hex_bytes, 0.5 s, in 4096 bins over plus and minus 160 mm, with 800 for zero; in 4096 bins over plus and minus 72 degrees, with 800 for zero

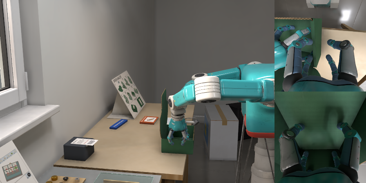R 204 637 1652, -3 98 -20, 56 -15 -81, 108, tips 0 -59 123, 61 0 123, 0 62 123, -62 0 123. L 190 584 1566, 5 97 25, 58 18 -80, 62, tips 0 33 123, 35 0 124, 0 -42 125, -33 0 123. Base. Camera 1410, 0 21 98, 100 1 0

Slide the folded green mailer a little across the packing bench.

6DA6E68028057FE81C1A98007D17F28008008008008008008008008006CE6C980880180781793F8008008007F08007F580080D801800800800800800800
